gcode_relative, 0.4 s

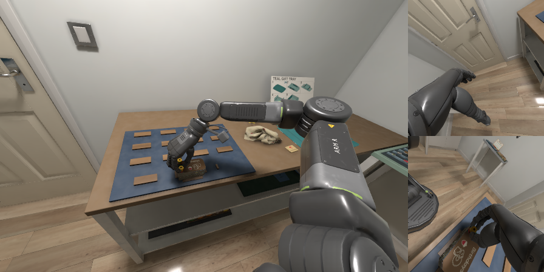R 427 -215 75, -1 0 -100, 8 100 0, 10, tips 14 34 124, 23 60 125, 6 59 125, -10 42 56, -22 42 51. L 404 450 289, 0 0 -100, -100 0 0, 96, tips 15 12 123, 21 -106 124, 4 -106 125, -13 -107 122, -28 -104 102. Base. Head -38 30. Camera 151 -54 470, 59 -53 -61, -60 -79 11

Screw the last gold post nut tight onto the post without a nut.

T1 G91 G1 X-1.2 Y0.4 Z-0.4 A-0.1 B0.1 C-33.1 S0.0
